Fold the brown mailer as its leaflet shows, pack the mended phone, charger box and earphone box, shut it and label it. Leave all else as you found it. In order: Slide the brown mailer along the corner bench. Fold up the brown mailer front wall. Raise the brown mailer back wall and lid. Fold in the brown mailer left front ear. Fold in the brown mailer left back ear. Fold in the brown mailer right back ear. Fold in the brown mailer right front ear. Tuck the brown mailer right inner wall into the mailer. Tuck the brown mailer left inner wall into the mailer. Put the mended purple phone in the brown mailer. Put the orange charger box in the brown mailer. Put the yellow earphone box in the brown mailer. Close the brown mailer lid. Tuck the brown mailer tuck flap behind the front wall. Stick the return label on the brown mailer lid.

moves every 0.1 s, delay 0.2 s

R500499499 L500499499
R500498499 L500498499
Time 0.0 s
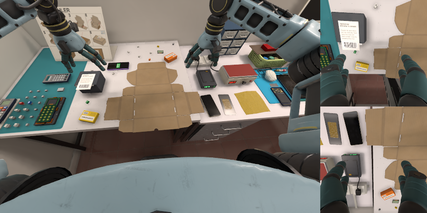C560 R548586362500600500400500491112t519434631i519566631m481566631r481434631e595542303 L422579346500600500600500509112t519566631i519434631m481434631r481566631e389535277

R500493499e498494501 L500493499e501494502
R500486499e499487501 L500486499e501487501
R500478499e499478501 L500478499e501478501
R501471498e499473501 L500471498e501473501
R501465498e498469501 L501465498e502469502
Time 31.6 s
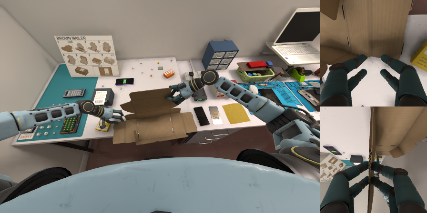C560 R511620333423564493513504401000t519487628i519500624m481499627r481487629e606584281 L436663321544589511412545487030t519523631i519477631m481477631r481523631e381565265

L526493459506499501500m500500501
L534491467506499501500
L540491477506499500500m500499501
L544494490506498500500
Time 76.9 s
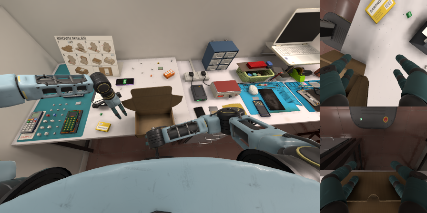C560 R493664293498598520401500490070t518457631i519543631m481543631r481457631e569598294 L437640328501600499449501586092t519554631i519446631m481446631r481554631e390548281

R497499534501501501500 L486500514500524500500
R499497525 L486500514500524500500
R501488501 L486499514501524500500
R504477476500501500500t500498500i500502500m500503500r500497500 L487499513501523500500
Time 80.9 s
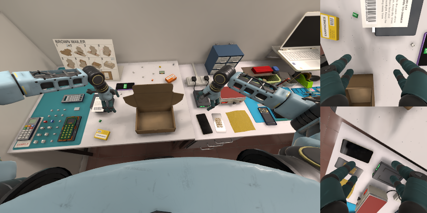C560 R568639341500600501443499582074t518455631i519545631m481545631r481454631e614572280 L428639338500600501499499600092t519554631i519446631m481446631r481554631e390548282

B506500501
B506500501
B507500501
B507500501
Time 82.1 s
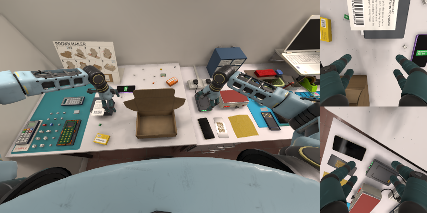C560 R568640341500600500443500582074t518455631i519545631m481545631r481454631e613572280 L428640338500600500499500600092t519554631i519446631m481446631r481554631e390548282

B511500501
B512500502
B512500502
B511500502
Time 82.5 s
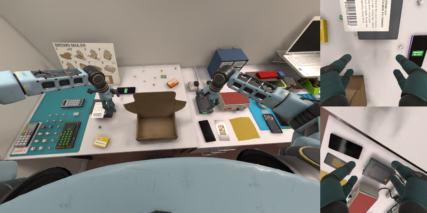C560 R568640341500600500443500582074t518455631i519545631m481545631r481454631e613572280 L428640338500600500499500600092t519554631i519446631m481446631r481554631e390548282

B511500501
B511499501
B511499501
B510500502
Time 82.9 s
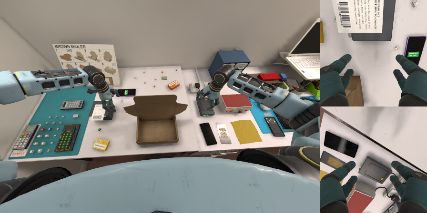C560 R568640341500600500443500582074t518455631i519545631m481545631r481454631e614572280 L428640338500600500499500600092t519554631i519446631m481446631r481554631e390548282

B509500502
B508500501
B508500501
B508500501
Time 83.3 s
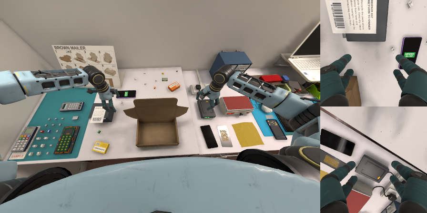C560 R568640340500600500443500582074t518455631i519545631m481545631r481454631e614572279 L428640338500600500499500600092t519554631i519446631m481446631r481554631e390548281

B507500501
B505500501
B504500501
B504500501
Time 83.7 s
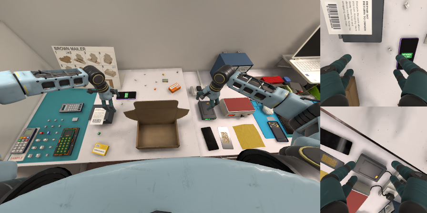C560 R568640340500600500443500582074t518455631i519545631m481545631r481454631e613572279 L428640338500600500499500600092t519554631i519446631m481446631r481554631e390548281

hold
B502500500
hold
hold
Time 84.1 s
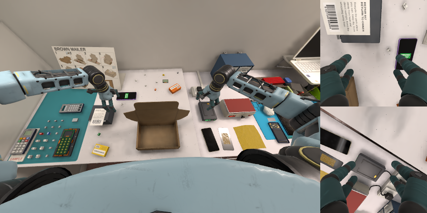C560 R568640340500600500443500582074t518455631i519545631m481545631r481454631e614572279 L428640338500600500499500600092t519554631i519446631m481446631r481554631e390548281

hold
hold
hold
hold
hold
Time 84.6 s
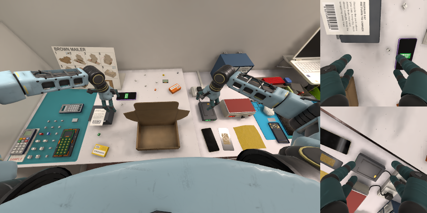C560 R568640341500600500443500582074t518455631i519545631m481545631r481454631e613572280 L428640338500600500499500600092t519554631i519446631m481446631r481554631e390548281

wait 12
B504506500
B511517500
B520531500
B527541500
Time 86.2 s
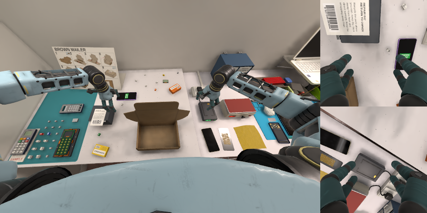C560 R568640341499600500443499582074t518455631i519545631m481545631r481454631e613572280 L427639338500600500499500600092t519554631i519446631m481446631r481554631e390548282

B532549500
B534551499
B533550499
B529543500
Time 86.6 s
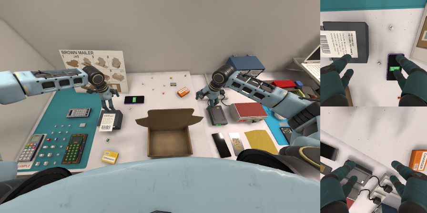C560 R568640341500600500443500582074t518455631i519545631m481545631r481454631e614572280 L428640338500600500498500600092t519554631i519446631m481446631r481554631e391548281

B522534500
B514521500
hold
hold
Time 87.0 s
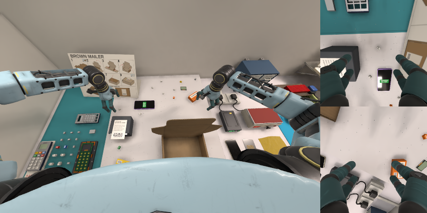C560 R569640340500600500443500582074t518455631i519545631m481545631r481454631e616572278 L429640337500600500499500600092t519554631i519446631m481446631r481554631e392548280

hold
hold
hold
hold
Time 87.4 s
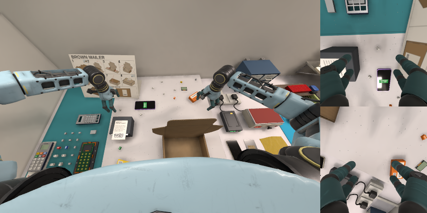C560 R568640341499600500443499582074t518455631i519545631m481545631r481454631e612572280 L428639338500600500499500600092t519554631i519446631m481446631r481554631e389548282

hold
hold
hold
R499499522 L522499505
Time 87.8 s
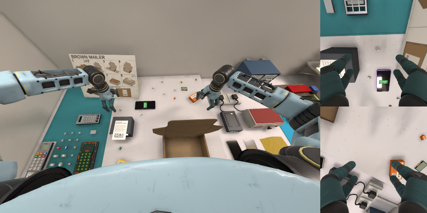C560 R568640340500600500443500582074t518455631i519545631m481545631r481454631e614572279 L428640338500600500499500600092t519554631i519446631m481446631r481554631e391548281

R497499545500499500500 L542500512
R495504563 L559500518500499500500
R496512566500498500500 L564500520e544504534
R497527558 L565501518
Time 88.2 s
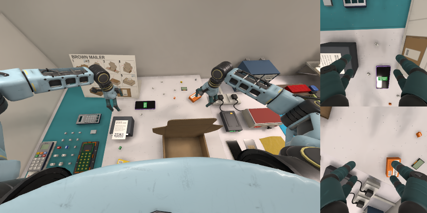C560 R568640352499600499443500582074t518455631i519545631m481545631r481454631e607575287 L438640342500600500498500600092t519554631i519446631m481446631r481554631e397549288

R497538547502498499500 L564503516
R498533529 L558512514501499500500
R498519515502499499500 L551524513
L543539512e550531514
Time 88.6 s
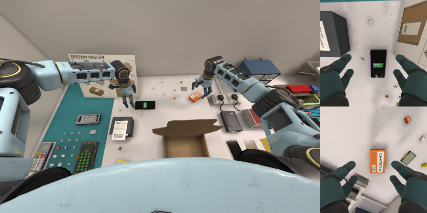C560 R566650368499600499441501581074t518455631i519545631m481545631r481454631e591579297 L459641347499600499497500600092t519554631i519446631m481446631r481554631e412552297

L535547509501499499500e549535510
R500500499 L523537505e535527505
L511521502e518517501
hold
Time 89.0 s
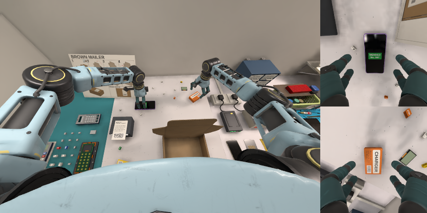C560 R566652370500600500441500581074t518455631i519545631m481545631r481454631e589580298 L472654351500600499496501600092t519554631i519446631m481446631r481554631e427562301

hold
hold
hold
hold
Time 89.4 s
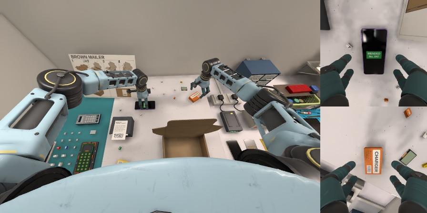C560 R566652370500600500441500581074t518455631i519545631m481545631r481454631e590580298 L473656351500600500496500600092t519554631i519446631m481446631r481554631e428563301

hold
R500498498 L498500498
hold
hold
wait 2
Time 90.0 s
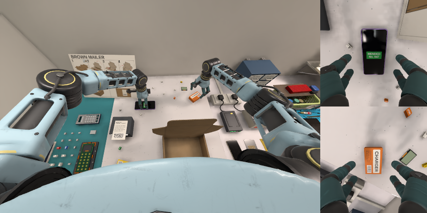C560 R566652370500600500441500581074t518455631i519545631m481545631r481454631e590580298 L472656351500600500496500600092t519554631i519446631m481446631r481554631e428563301

L499503499
L499507500
L499507500
hold
hold
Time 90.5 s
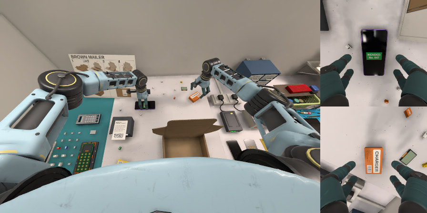C560 R566652370500600500441500581074t518455631i519545631m481545631r481454631e590580298 L472658351500600500496500600092t519554631i519446631m481446631r481554631e428564300

hold
R498511498t500505500i500495500m500496500r500504500 L499510498t500496500i500505500m500505500r500496500
R498524497500501500500 L499519498t500493501i500510501m500511501r500489501
R498532497m500496500r500504500 L499524498t500496500i500504500m500504500r500496500
R499531497t500502500i500496500m500496500r500504500 L499522499t500492501i500512501m500512501r500487501
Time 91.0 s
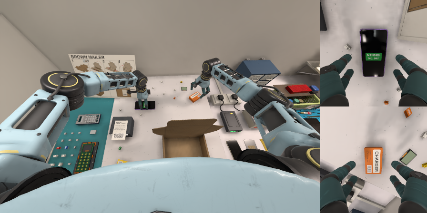C560 R566652370500600500441500581072t518456631i519544631m481545631r481455631e590580298 L472659352500600500496500600091t519553631i519447631m481447631r481553631e429565300

R499526498501501500500t500506500i500491500m500491500r500509500 L499519499t500501500i500498500m500498500r500502500
R499521497t500501500i500499500m500499500r500501500 L499516499
R500513498t500499500i500502500 L499510498i500495499
L499505498
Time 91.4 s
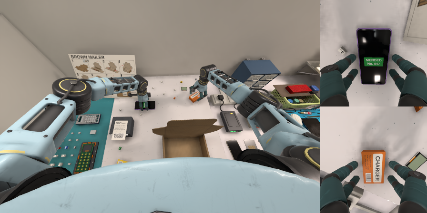C560 R566663369499600500442500581061t518461631i519538631m481539631r481461631e585584298 L472666351500600500496500600074t519546632i519456632m481456632r481544632e432571299

hold
Rt500505500i500495500m500495500r500505500 Lt500497500i500505500m500504500r500496500
Ri500495500m500495500r500505500
Rt500505500i500495500r500505500 Lt500497500i500505500
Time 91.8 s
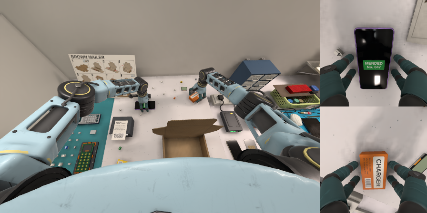C560 R566666369499600500442499582062t518461631i519539631m481539631r481460631e583585299 L472669352500600500496500600082t519549632i519451631m481451631r481549631e433573299

Rt500505500i500495500m500495500r500505500 Lt500496500i500505500m500504500r500496500
Rt500505500i500495500m500495500r500505500 Li500505500m500504500r500496500
Rt500505500i500495500m500495500r500505500 Lt500496500i500505500m500504500r500496500
Rt500501500i500499500m500499500r500501500 Lt500496500i500505500m500505500r500496500
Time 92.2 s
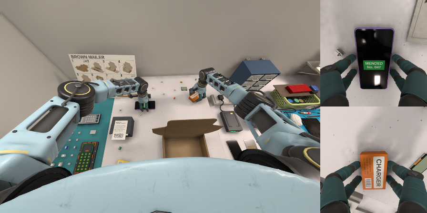C560 R566666369499600500442499582050t518467631i519534631m481534631r481466631e583585299 L472669352500600500496500600073t519545631i519457631m481454631r481545631e433573299

Rt500504499i500493499m500493499r500506499 Lt500496500i500501500r500501500
Rt500508498i500487497m500487497r500512497 Lt500501500i500499500m500505500
Rt500511497i500483496m500483496r500516496 Lt500501500i500501500m500501500r500500499
Rt500510498r500515497 Lt500491499i500516499m500514499r500485499
Lt500480497i500530495m500529495r500470495
Lt500473495i500540490m500539490r500461491
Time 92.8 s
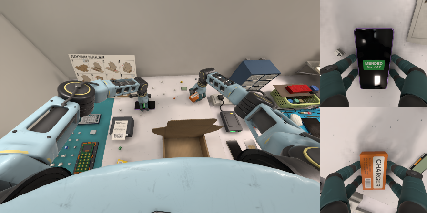C560 R566666369499600500442499582046t518469631i519532631m481532631r481469631e583585299 L472669351500600500496500600071t519544631i519457631m481457631r481544631e433573299

Lt500475496m500539490
R499497499 Lt500476496
R499488498
R500476497500498500500 L500498499
R501461494500493500500e523485497 L499489498
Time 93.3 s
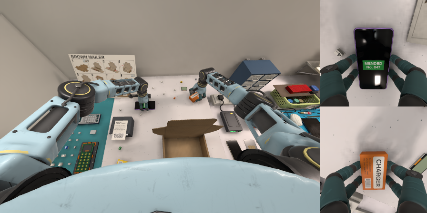C560 R566666369499600500442499582046t518469630i519532631m481531631r481469631e584585299 L472669351500600500496500600066t519540631i519459631m481459631r481540631e433573299

R501449489500488500500 L499476498
R503443484500483500500 L496458495e481469507
R504445477499480500500 L493445492
R506456471499478500500 L488439487500499500500
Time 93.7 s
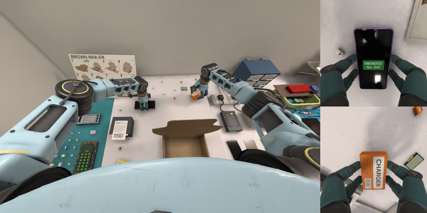C560 R566654367500600501436499577046t518469630i519532631m481531631r481469631e593579296 L472665351500600500496500600066t519540631i519459631m481459631r481541631e430568299

R507469464499477500500 L483441482
R509482458499476500500 L476452475
R510491454499476500500 L469464467499499500500e456470485
R511497451499476500500 L461478458499498500500
